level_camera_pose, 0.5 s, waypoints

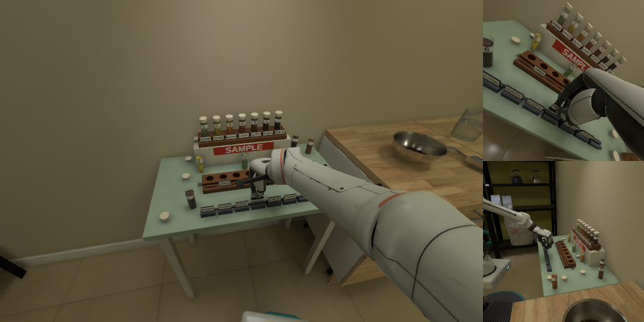R 62 533 487, -1 100 7, -18 -7 98, 0, tips 21 57 176, 34 77 178, 9 77 178, -14 57 86, -30 57 78. Base. Head 7 38. Camera 614, 0 62 78, 100 0 0
R516633372499600507482493598000t500500500i500500500m500500500r500500500l500500500 B500500500 E500500

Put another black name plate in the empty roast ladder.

R495623384502600507482494598001t503518494i498491497m499490495r499502494l499502494
